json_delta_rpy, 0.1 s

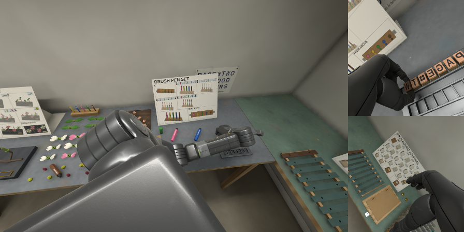R 443 -413 480, 0 0 -100, 100 0 0, 96, tips 15 -12 123, 21 106 124, 4 106 125, -13 107 122, -28 104 102. L 490 229 35, 0 3 -100, -41 -91 -3, 11, tips 15 -28 124, 16 -63 126, 6 -45 63, -10 -43 56, -22 -42 51. Base. Head 57 48. Camera 35 63 671, 36 55 -75, 83 -55 0

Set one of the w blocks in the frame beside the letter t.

{"left": {"position": {"x": 0.2, "y": 0.1, "z": 5.4}, "grip": 0.18, "middle": {"middle_x": 0.0, "middle_y": 0.5, "middle_z": 1.2}, "ring": {"ring_x": 0.0, "ring_y": 1.2, "ring_z": 1.7}, "little": {"little_x": -0.1, "little_y": 1.1, "little_z": 2.7}}}
